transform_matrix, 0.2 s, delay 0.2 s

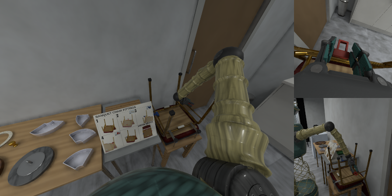R 615 -790 797, -8 -80 -60, -99 11 -1, 49. Camera 127 -38 1520, 68 -33 -65, -44 -90 0
matrix: -0.067 -0.994 -0.082 0.615 -0.594 0.106 -0.797 -0.790 0.802 -0.005 -0.598 0.797; gripper: 0.049

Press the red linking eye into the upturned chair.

matrix: -0.070 -0.994 -0.080 0.614 -0.602 0.106 -0.791 -0.789 0.795 -0.007 -0.606 0.799; gripper: 0.066
